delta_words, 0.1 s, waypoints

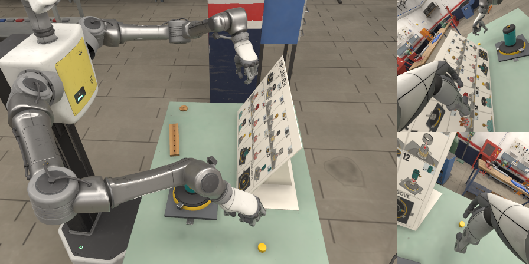R 101 792 516, 3 99 13, 98 0 -22, 26, tips 14 19 124, 17 76 123, 7 47 80, -11 43 71. L 150 656 1044, 0 100 0, -42 0 91, 15, tips 16 -29 122, 18 -72 124, 7 -47 80, -11 -44 71. Base. Camera 910, -3 66 75, 100 4 0

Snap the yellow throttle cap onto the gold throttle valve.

R right 30 down 28 near 32 tipaway 1 cw 3 tipright 1 close 3t500503498i500501501m500500500r500501500 L right 0 tipaway 0 close 1t500500500i500500500m500500500r500500500 B500500500
